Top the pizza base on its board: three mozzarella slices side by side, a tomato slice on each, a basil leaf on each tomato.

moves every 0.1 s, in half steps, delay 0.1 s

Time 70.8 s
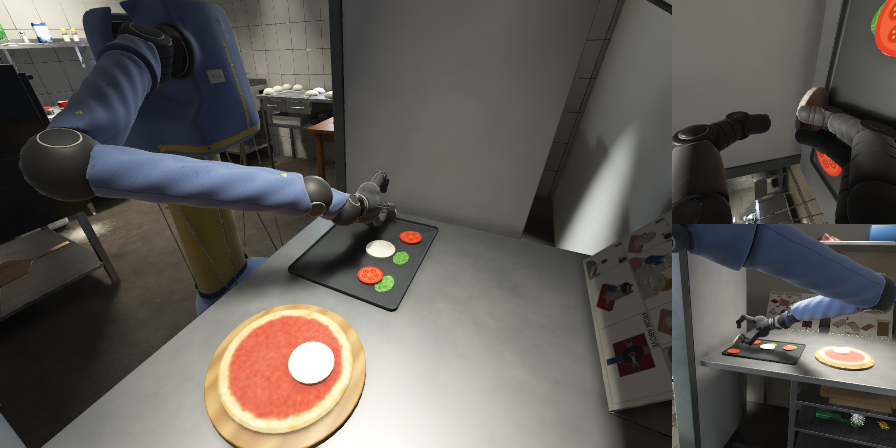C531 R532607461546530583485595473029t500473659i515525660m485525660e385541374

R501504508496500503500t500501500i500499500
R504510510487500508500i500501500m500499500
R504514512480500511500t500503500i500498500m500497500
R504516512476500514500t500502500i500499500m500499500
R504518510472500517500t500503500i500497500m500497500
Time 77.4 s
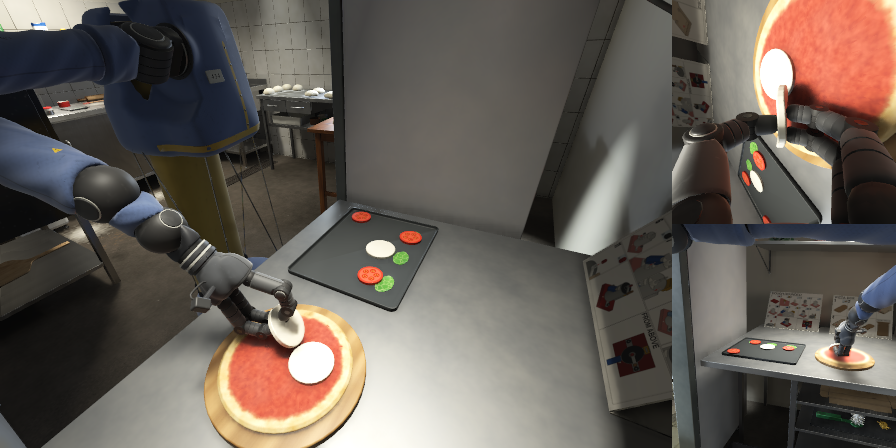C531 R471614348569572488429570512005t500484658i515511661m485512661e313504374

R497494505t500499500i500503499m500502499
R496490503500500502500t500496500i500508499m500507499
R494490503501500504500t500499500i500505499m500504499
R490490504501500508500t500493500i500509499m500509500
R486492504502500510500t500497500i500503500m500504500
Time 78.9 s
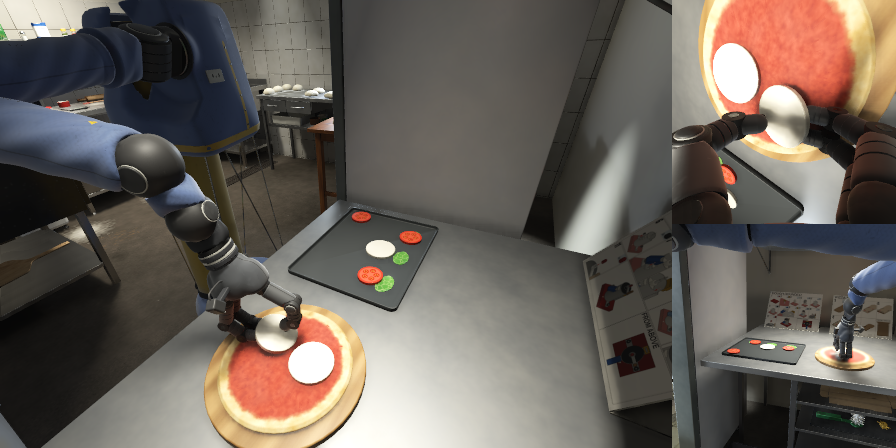C531 R466620349535594494408535516040t500468658i515531661m485531660e332511369

R479496507
R477494508
R477492506
R479490505500500498500
R486492504
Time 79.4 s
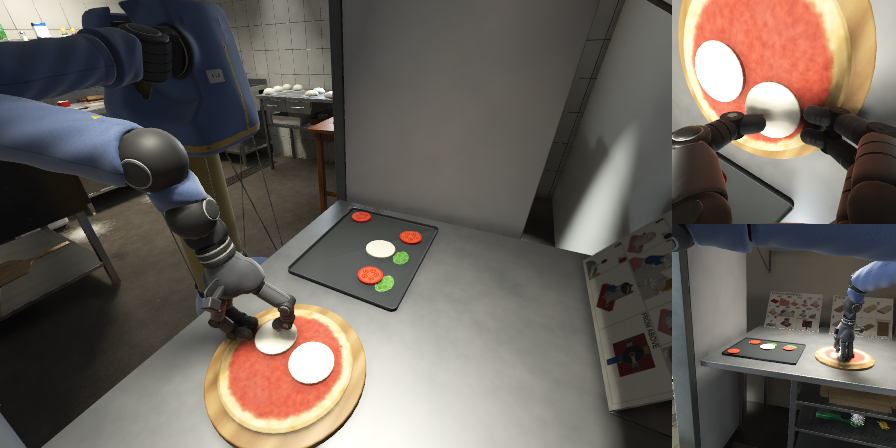C531 R462621350529596495406530516042t500467658i515532660m485532660e331511369

R495494505500500498500
hold
hold
hold
R498496502
R496496501
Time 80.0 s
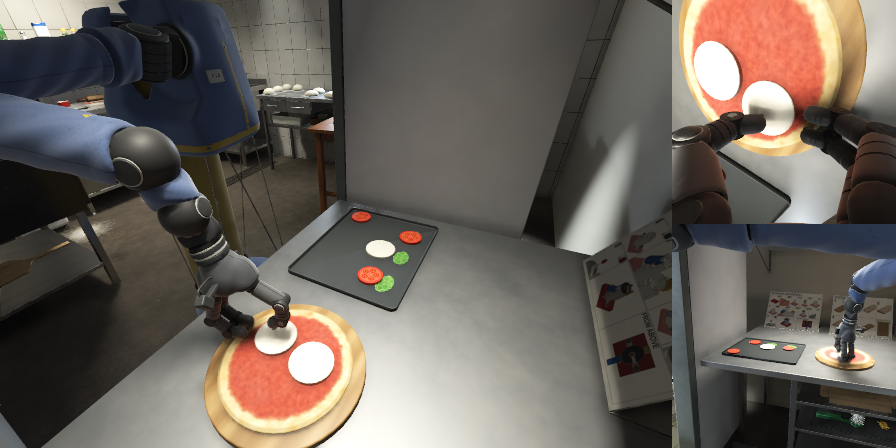C531 R459620350530595495406531516042t500467658i515532660m485532660e329510370

hold
hold
hold
R503476506t500506501i500495500m500495500
R508456513499498496500
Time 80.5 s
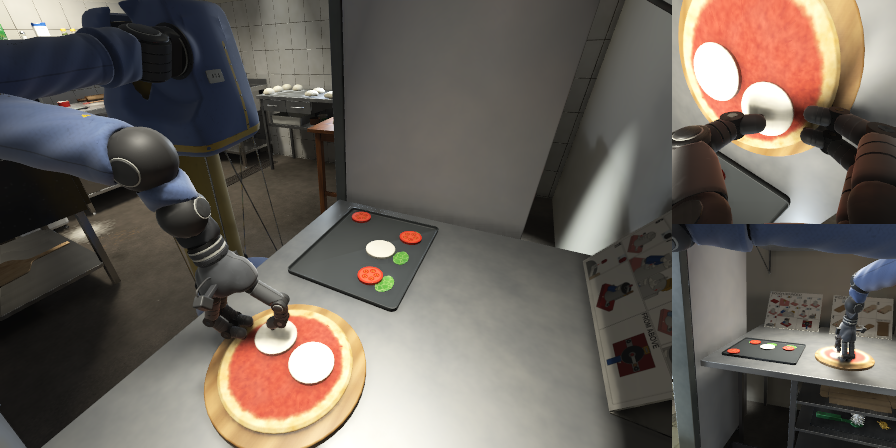C531 R459620350530595495406531516042t500467658i515532660m485532660e328510370

R518442525497492484500t500505500i500495500m500495500
R528440538496488474500t500500499i500499499m500499499
R533446543495484470500t500500499i500499499m500499499
R538456545497482468500t500498500m500499500
R538466547499480468500t500500499i500498500m500498500
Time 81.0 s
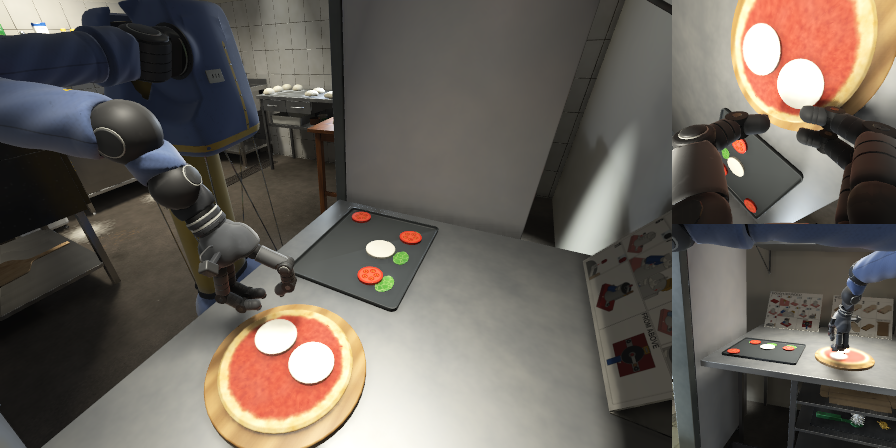C531 R465607357545589495411545508032t500472658i515527660m485527660e320506372

R538472547501478469500i500498500
R540474548501478471500t500501500i500500501m500499500
R540476550501476471500t500502500i500499500
R543482556504474473500t500501500
R548484559504472477500t500500501
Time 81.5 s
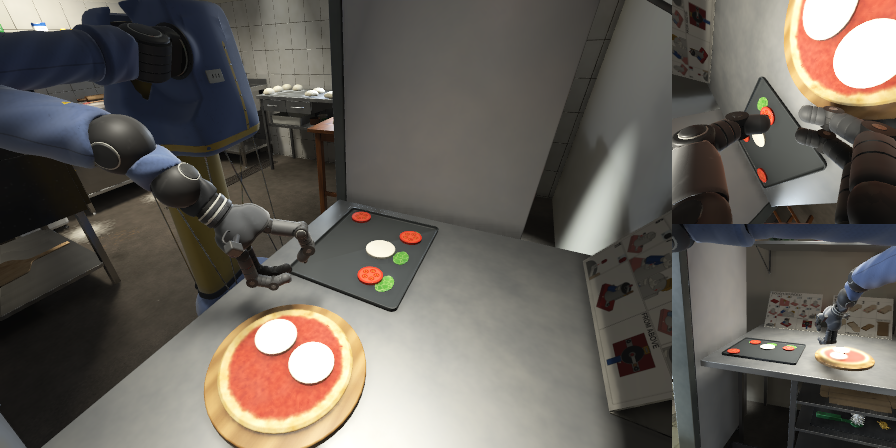C531 R478599371568573509428569490030t500473658i515526660m485525660e315504374

R557486564503468483500
R564490569502466489500
R564496573503464495500
R564498573502464498500
R564500573498464502500e591530483
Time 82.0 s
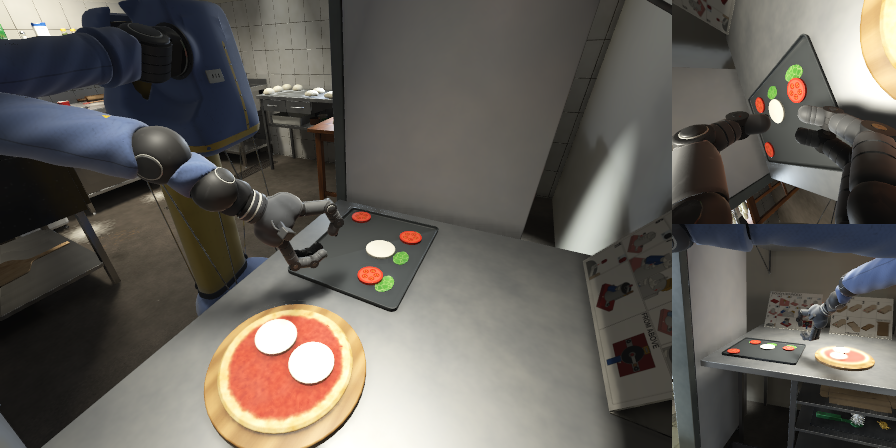C531 R494597390569565533442576472030t500472659i515525660m485525660e326510371

R564504573497466505500e607528483
R561506565494470511500e610524488
R555512562488472516500e620518491
R550510557483474519500
R545512552481476519500
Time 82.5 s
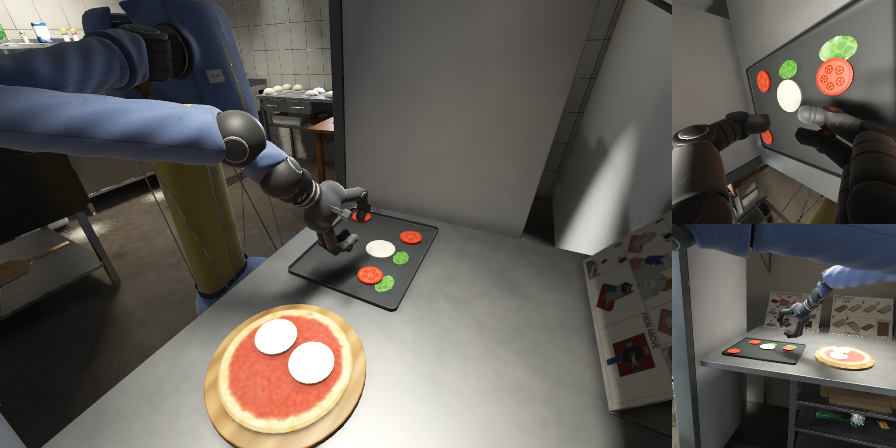C531 R510600408551572546447569451030t500472659i515525660m485525660e354516367

R540516548479480522500
R538518547477482522500
R535520543475484522500
R533524539473484521500
R530526538471484521500
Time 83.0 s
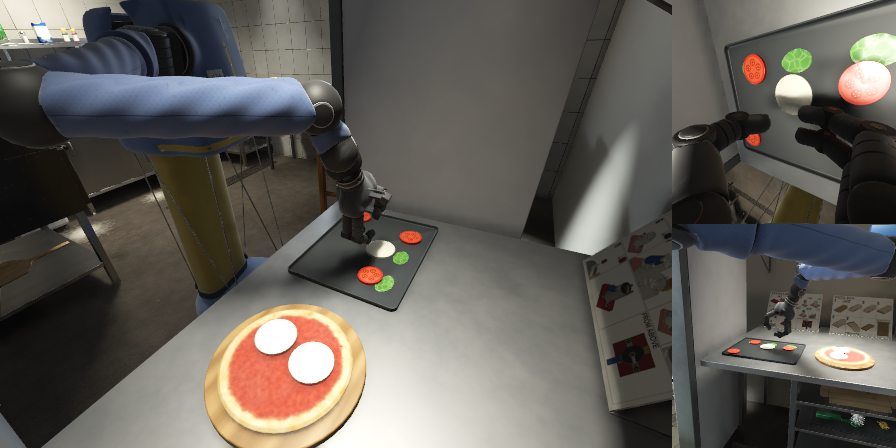C531 R520606419528588537447547430030t500472659i515525660m485525660e386516370

R530528538471486521500
R530538538471488519500e618486540
R528548534472490517500e612470543
R520550525480494511500e585480535
R510542515489498506500e544506521
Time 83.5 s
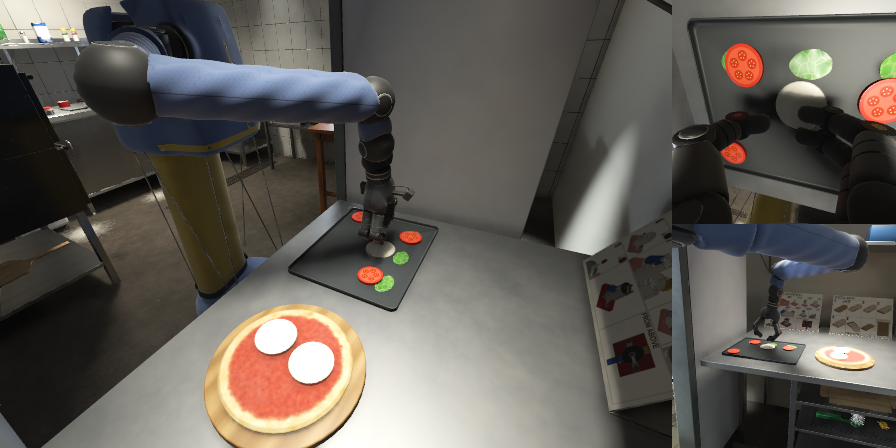C531 R528617428509598516451519415030t500472659i515525660m485525660e417512379

R501526506
hold
hold
hold
hold
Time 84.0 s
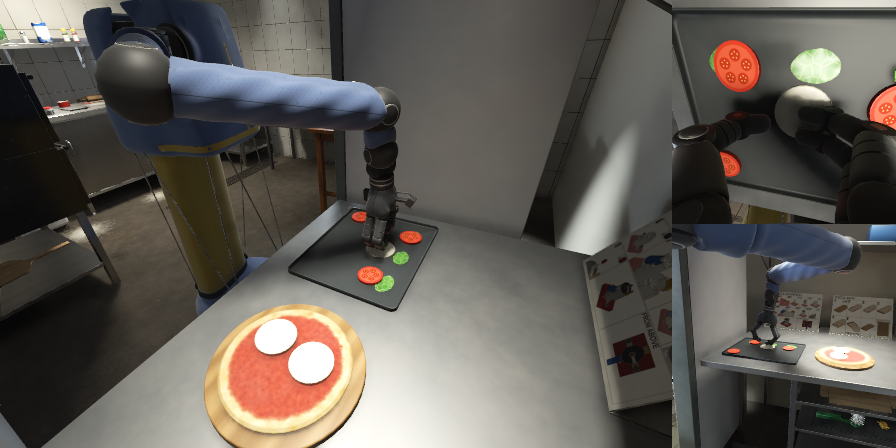C531 R529622429508599514451516415030t500472659i515525660m485525660e422512382

hold
R501498504
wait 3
R500498502
R500502500
R500506500500498500500
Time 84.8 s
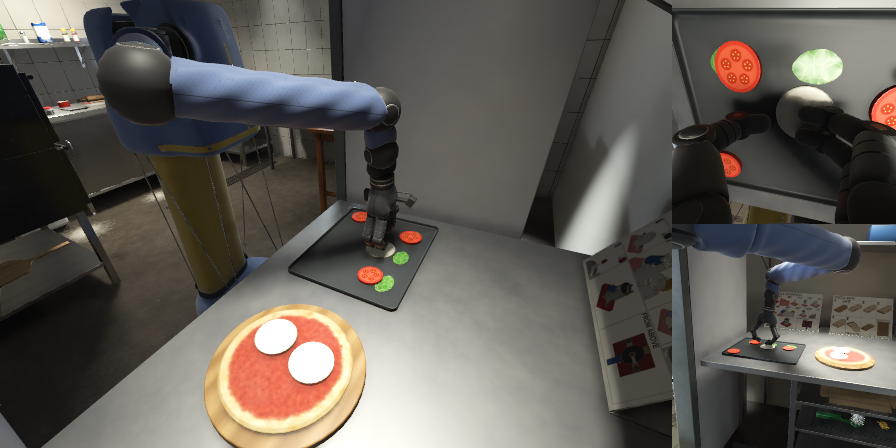C531 R529622429508599514450516415030t500472659i515525660m485525660e423513382

R500508500
R500508502
R500506502
R498506502
R498506502
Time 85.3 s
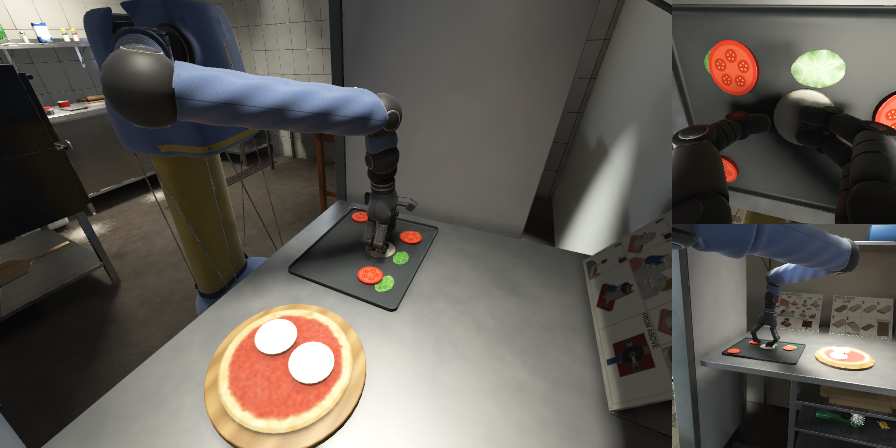C531 R529625429508599514451516414030t500472659i515525660m485525660e423514382

R498504502
R498496502i500501501m500501501
hold
Rm500502501
Rm500501501
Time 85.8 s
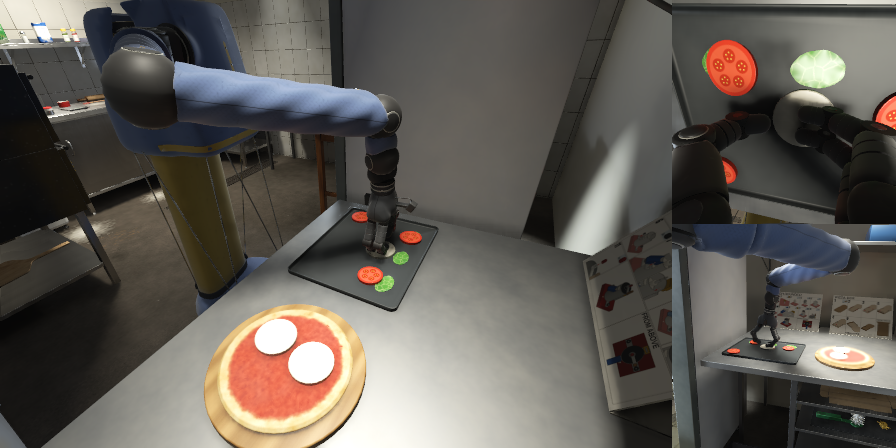C531 R529626428508599514451516414030t500472659i515525660m485525660e423514382

hold
Ri500501501m500501501
R499498506
R498498512
R498498523500500498500
R499500533
R498500541
R501500546
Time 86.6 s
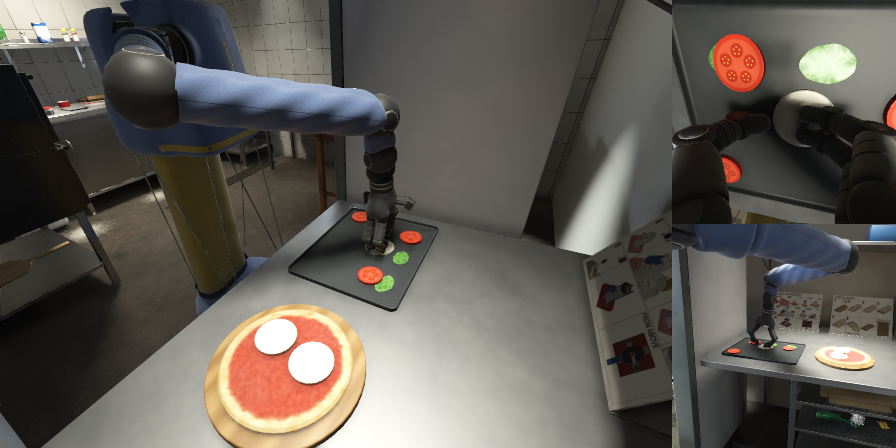C531 R529626431508599513451516414030t500472659i515526660m485525660e424515383

R503500544m500501501
R503500544
R505500544
R507500545m500501500
R511500543
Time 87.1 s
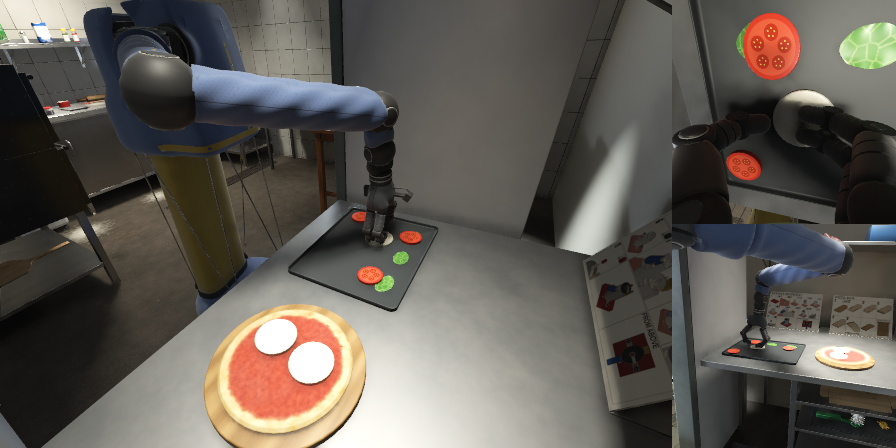C531 R530626443508599513451516414030t500472659i515526660m485526660e428516385

R513500542
R515500542
R517500542
R520500539
R522500539
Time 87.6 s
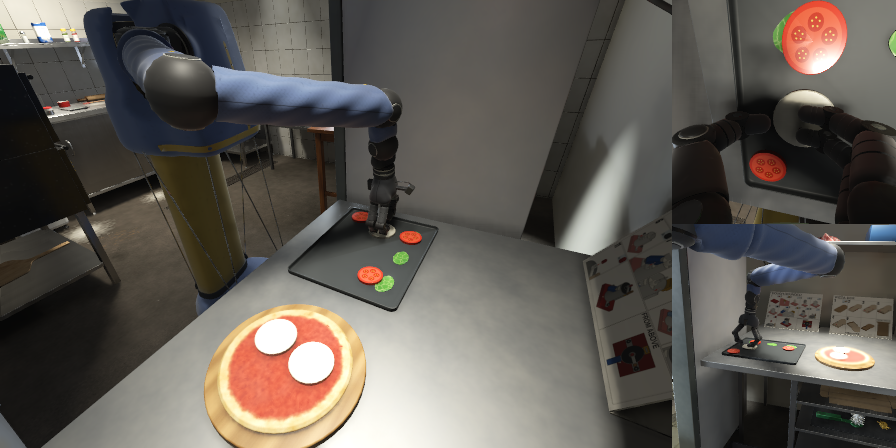C531 R534626454508599513451516414031t500472659i515526660m485526660e435517390

R520500535
R515498528
R509496519m500500501
R504492510
R498488502e495494497
